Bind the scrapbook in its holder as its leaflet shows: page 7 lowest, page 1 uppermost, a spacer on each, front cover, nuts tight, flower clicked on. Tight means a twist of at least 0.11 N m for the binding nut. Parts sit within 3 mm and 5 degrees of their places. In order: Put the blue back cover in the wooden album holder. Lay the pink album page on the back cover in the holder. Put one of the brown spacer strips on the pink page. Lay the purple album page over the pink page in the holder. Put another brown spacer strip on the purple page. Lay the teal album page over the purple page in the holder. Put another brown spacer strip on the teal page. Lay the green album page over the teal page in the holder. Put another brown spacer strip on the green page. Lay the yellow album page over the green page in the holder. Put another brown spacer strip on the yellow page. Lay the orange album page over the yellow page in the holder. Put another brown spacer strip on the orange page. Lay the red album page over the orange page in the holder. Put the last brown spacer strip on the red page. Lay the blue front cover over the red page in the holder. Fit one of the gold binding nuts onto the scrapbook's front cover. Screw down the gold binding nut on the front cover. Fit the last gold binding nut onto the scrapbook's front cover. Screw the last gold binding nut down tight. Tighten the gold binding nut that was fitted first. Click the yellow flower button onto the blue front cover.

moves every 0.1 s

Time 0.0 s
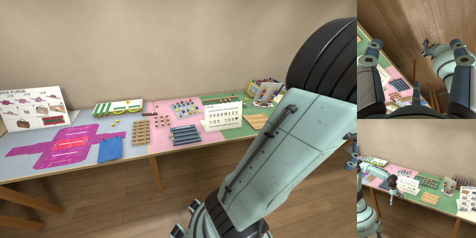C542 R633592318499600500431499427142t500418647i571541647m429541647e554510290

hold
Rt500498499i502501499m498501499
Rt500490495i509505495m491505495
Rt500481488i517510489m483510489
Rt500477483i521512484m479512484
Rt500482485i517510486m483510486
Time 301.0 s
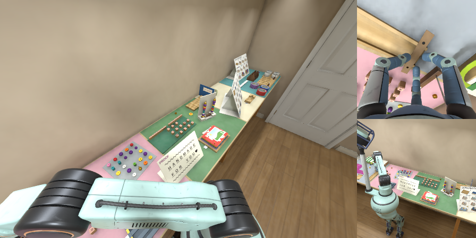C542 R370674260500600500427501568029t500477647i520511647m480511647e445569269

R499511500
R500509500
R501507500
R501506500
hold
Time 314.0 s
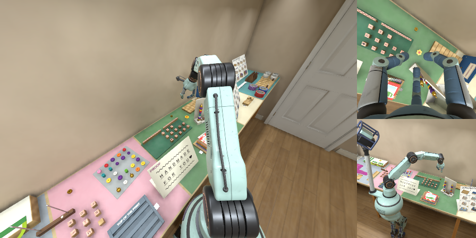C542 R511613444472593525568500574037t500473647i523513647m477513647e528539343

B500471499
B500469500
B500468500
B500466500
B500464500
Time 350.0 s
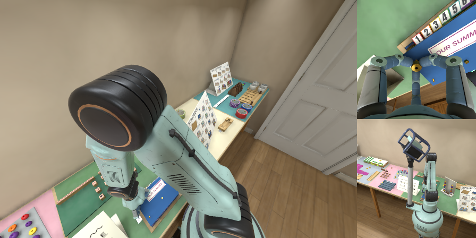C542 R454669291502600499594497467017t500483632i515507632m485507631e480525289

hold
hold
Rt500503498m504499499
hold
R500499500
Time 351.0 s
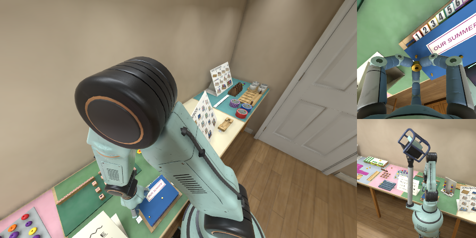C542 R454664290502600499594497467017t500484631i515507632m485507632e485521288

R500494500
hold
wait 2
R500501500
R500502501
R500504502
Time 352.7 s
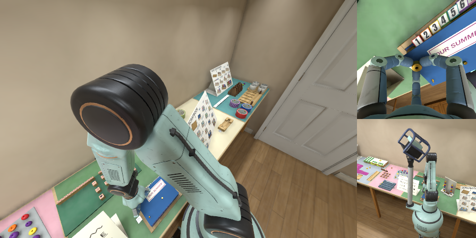C542 R454669292503600498594497467017t500484631i515507632m485507632e480525290

R500505500
R500504500
R500499500
hold
hold
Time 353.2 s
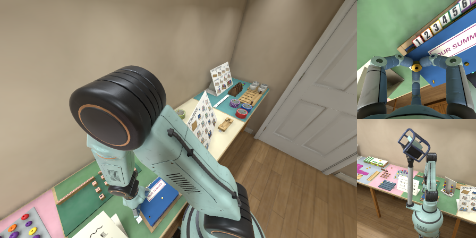C542 R454670292502600499594497467017t500484631i514507632m485507632e480525290

hold
hold
hold
Rt500502499i497499499m503499499
Rt500501500i499500500m501500500
Rt500498500i501501500m499501500
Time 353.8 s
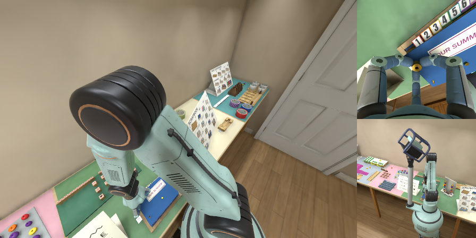C542 R454670292502600499594497467018t500483632i515508633m485508632e480525290

Rt500496500i503502500m497502500
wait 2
Ri502501500
Ri501501500m499501500
Rt500499501
R500500500501500501500
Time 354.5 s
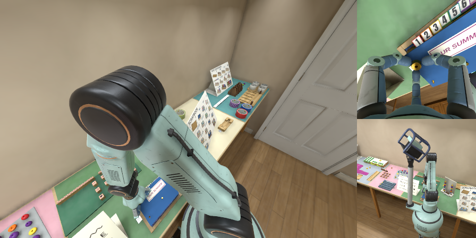C542 R454670292502600499594497467026t500479632i518510633m482510632e480525290

R500499500
R500499500501500501500m500501500
R500499500501500501500
hold
R500500499500500501500
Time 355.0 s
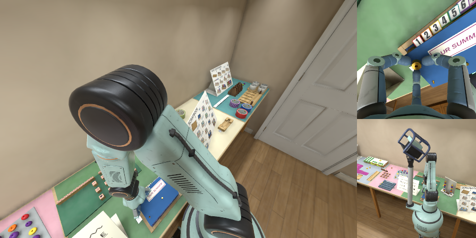C542 R454670292501600500594499467027t500479633i518510633m482511632e480525289

hold
hold
R500500501500501500500t500505500i496498500m504498500
R500500501500502500500
R499500500500504500500t500505500i496498500m504498500
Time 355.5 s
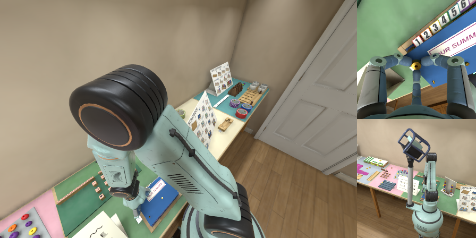C542 R454670292500600500594500466021t500482633i516509633m484510632e480525289

R499500500500509500500t500501500i496498500m504497500
R500500500500526500500t500500498i498499498m502498498
R500500500500544500500t500502498i496498497m503497497
R500500500499553500500
R500500500499554500500i496498497m504497497
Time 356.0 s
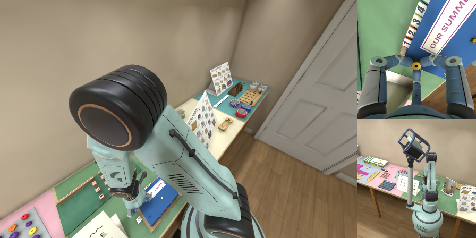C542 R453670292500600500568500427018t500483632i514508632m486509632e480525290

R500500500500555500500t500503498i495498497
R500500500500555500500
R500499500499555500500m504496497
R500499500499555500500
R500500500500554500500
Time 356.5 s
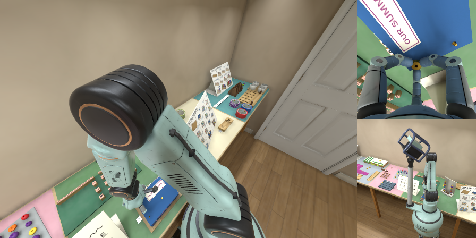C542 R454670292500600500473500404017t500484632i514508632m486509632e480525290

R500500500500554500500
R500499500499554500500
R500499501499554500500
R500500500500554500500
R500500500500554500500
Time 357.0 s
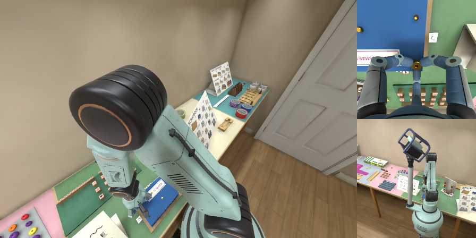C542 R453670292500600500402500482017t500484631i514508632m486509632e480525289

R500499500500555500500
R500499500500555501500
R501500500499554501500
R501500500499551500500
R500499500500532500500
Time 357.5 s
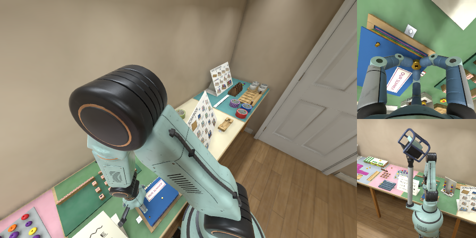C542 R453670292500600500432500573017t500483632i514508632m486508632e480525289

R500499500500511500500
hold
Rt500502499i496498497m503497497
hold
hold
Ri496498498
R501499501
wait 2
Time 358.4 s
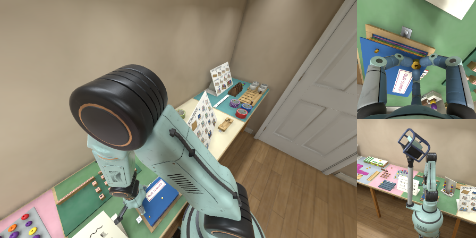C542 R454670292500600500439500579017t500483632i514507632m486508631e481525290

R501499500i495498497m504497498
Rt500503498
R500499500500499500500t500502499i497499498m502499499
R500500500500496500500t500499500i500499500m499500500
R501500500500482500500t500498500i502501500m498501500
R501500500500462500500t500496500i503502500m497502500
R500500500500449500500t500497500
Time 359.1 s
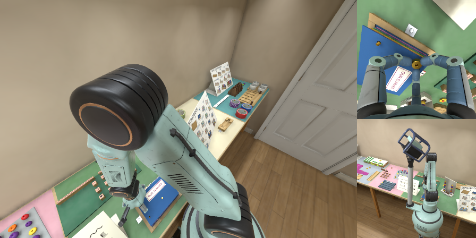C542 R454670292500600500419500559021t500481632i516509633m484508631e481524289

R500500500501444500500
R500500500501444500500i502501500
R499500500500444500500m499501501
R499500501500444500500i501501500
R500500501501444500500m499501501
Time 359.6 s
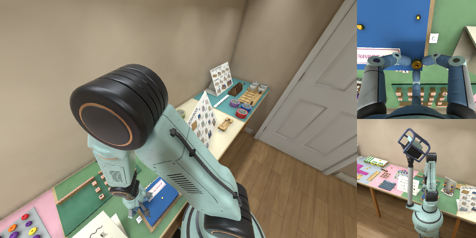C542 R454670292500600500409500459026t500479632i519510632m482510632e481524290

R500500500501444500500
R500500500500444500500
R500500500500444499500
R500500500501443500500
R500500500501443500500
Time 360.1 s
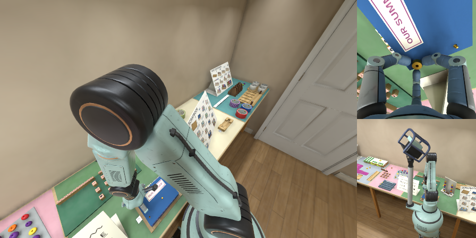C542 R454670292500600500491500400027t500479632i519511632m482510632e481524290

R500500500501443500500
R500500500500444500500
R500500500500444500500
R500500500501444500500
R500500500501443500500
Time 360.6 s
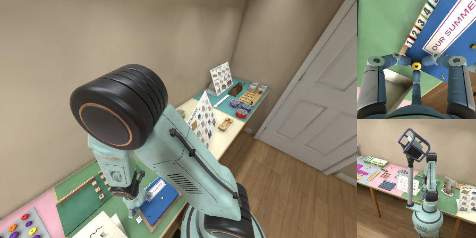C542 R454670292500600500582500443027t500479632i519511632m482510632e481524289

R500500500500455500500
R500500500500479500500
R500500500500495500500
hold
hold
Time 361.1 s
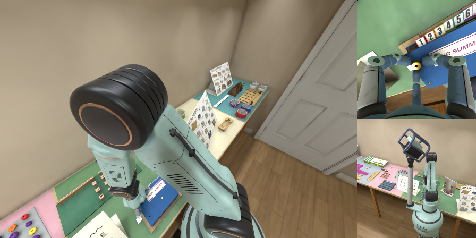C542 R454670292500600500598500480027t500479632i519511632m482510632e481524290

hold
R500500500500501500500t500505500i496498500m504498500
R500500500500502500500
R500500500500504500500i496498500m504498500
R500500500500510500500t500504500i496498500m499500500
R500500500500528500500t500500499i498499499m502498499
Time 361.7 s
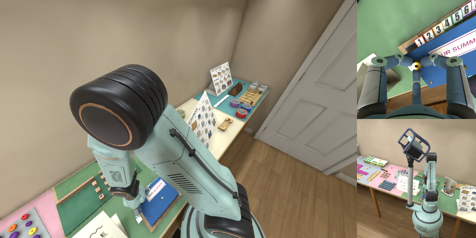C542 R454670292500600500596500472019t500483633i515508633m484509633e481524290

R500500500500546500500t500501498i497499497m504497497
R500500500500555500500i497498497m505497497
R500500500500557500500t500502499i497499498m505497497
R500500501499556500500i496499498
R500500501499556500500t500503499m505496497
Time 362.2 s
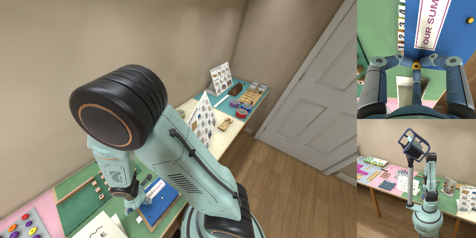C542 R454670292500600500531500405017t500483631i514508631m485509632e481524290

R500500500500556500500i496498498
R500500500500557500500m505495496
R500500500499557500500
R500500501499557500500
R500500501500557500500
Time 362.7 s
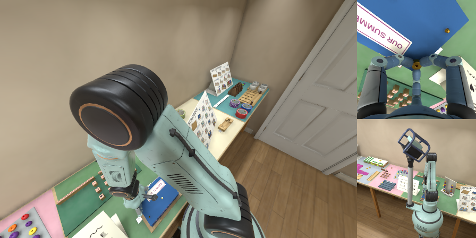C542 R454670292500600500432500426017t500484631i515508632m486508632e480525290

R500500500500556500500i494499497m505497497
R500500500500557501500
R500500501499556501500
R500500500499556500500m504497498
R500500500499556500500
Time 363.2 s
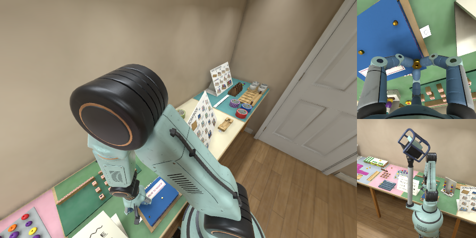C542 R454670292500600500403500522016t500484631i515508632m486508631e481524290

R500500501500557500500
R500500501500553500500m504498498
R500500500500533500500
hold
Rt500502499i496498498m502499499
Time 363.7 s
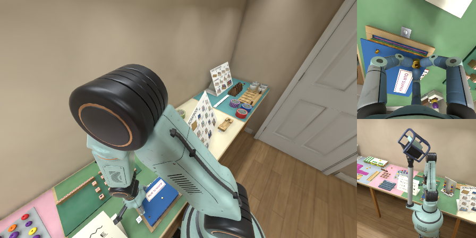C542 R453669292500600501442500581016t500484632i514509632m487507631e481524289

Rt500501499i498498498m501500499
Ri498499499
R500501500500497500500i499500500m501500500
R500501500500491500500t500499500i501501500m499500500
R500501500500473500500t500497500i503502500m497501500
R500501500500454500500t500496500m497502500
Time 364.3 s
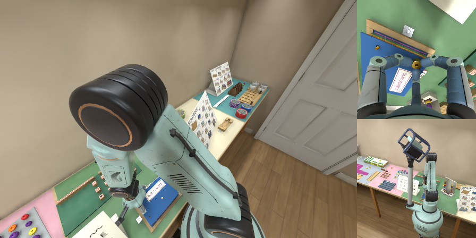C542 R453670292500600501433500574018t500483632i514510632m486507631e481524289

R500500500500444500500
R500500500500443500500i502500500
R500500500500443500500t500499501i502500501m498501501
R500500500501442500500m498501501
R500500501501442500500
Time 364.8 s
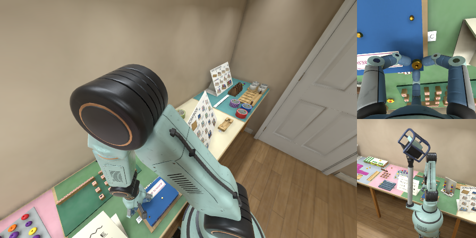C542 R454670292500600500405500470026t500479632i518510632m482510632e481524289

R500500500501443500500
R500500500501442499500
R500499500501442499500
R500500500500442500500
R500500500500443500500
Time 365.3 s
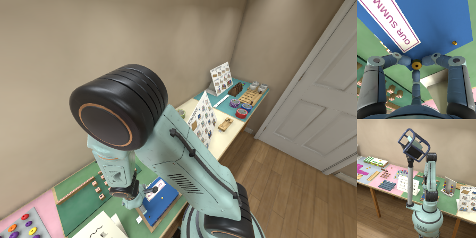C542 R454670292500600500470500404027t500478633i518510632m481510632e481524290

R500500500501443500500
R500500500501443500500
R500500500500443500500
R500500500500443500500
R500500500501443500500
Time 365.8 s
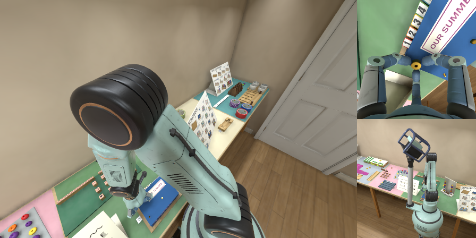C542 R454670292500600500577500436027t500478633i518510632m481510632e481524290

R500500500501446500500
R500500500500467500500
R500500501500488500500
hold
hold
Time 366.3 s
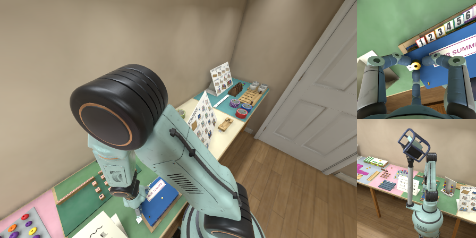C542 R454670292500600500598500483027t500478633i518510632m481510632e481524290

R500500499500502500500t500506500i496498500m504498500
R500500500500503500500
R500500500500504500500t500505500i496498500m504498500
R500500500500509500500t500500499i499499500
R500500500500528500500t500501498i498499498m502499498
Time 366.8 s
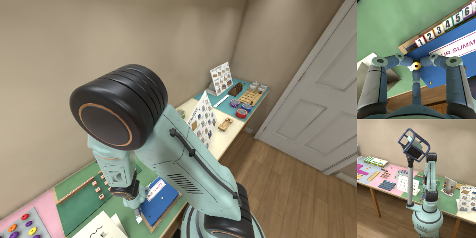C542 R454670292500600500597500474019t500483633i515509633m485509633e481524290

R500500500500546500500t500503497i495497496m505497496
R500500500499555500500t500504497m505496496
R500500500499557500500t500504498m505496497
R500500500500556500500
R500500500500557500500t500503499
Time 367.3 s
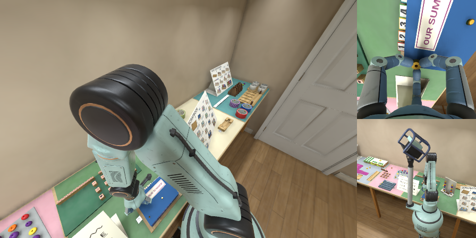C542 R454670292500600500534500406016t500484631i513507631m486509631e481524289

R500500501499557500500m504495497
R500500501499557500500
R500500501500557500500i496498498
R500501500500558500500
R500501500499558500500
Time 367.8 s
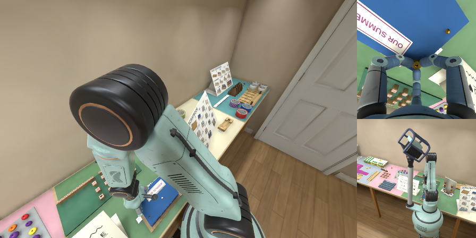C542 R454669292500600501434501425016t500485631i514508631m486508631e481524289

R500501501499556500500i495498498
R500501501500557500500
R500501501500557500500
R500501501499557500500
R500501501499556501500
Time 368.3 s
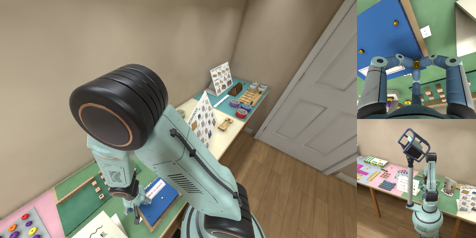C542 R453669292500600500401500511016t500484631i514507632m486508631e481524290

R500501501500558500500
R501501500500553500500
R501501500500533500500
hold
hold
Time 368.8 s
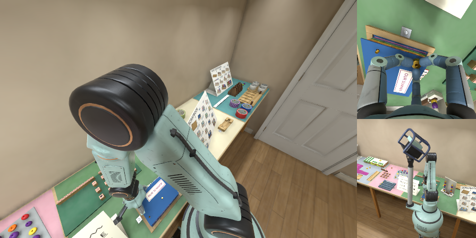C542 R454669292500600501441500581016t500484631i514507632m486507631e481524289

hold
hold
R500501501500497500500t500501500i497499499m502499499
R500501501500491500500t500500501i499500500m501500500
R501501500500472500500t500498500i502501500m498501500
R501501500500452500500t500496500i504502500m496502500
